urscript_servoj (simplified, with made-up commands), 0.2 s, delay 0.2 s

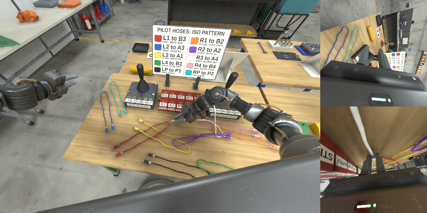R joints 40 40 -52 86 -64 0 28, 497 -185 23, 4 67 -74, -100 6 -1, 13. L joints 89 65 -102 116 -15 -28 -19, 635 301 304, 83 -35 -44, 20 -56 81, 27. Torso joints 804. Base. Head -10 53. Camera 123 -13 692, 59 -11 -80, -18 -98 0
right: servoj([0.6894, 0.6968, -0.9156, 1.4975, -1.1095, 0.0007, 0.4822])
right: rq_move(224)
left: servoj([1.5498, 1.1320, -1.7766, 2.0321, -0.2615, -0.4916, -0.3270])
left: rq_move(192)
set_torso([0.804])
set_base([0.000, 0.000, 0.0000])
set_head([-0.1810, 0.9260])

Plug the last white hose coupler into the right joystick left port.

right: servoj([0.5932, 0.8786, -0.8515, 1.8488, -1.0421, -0.0976, 0.4604])
right: rq_move(254)
left: servoj([1.5510, 1.1327, -1.7763, 2.0363, -0.2629, -0.4950, -0.3261])
set_base([0.000, 0.000, -0.0001])
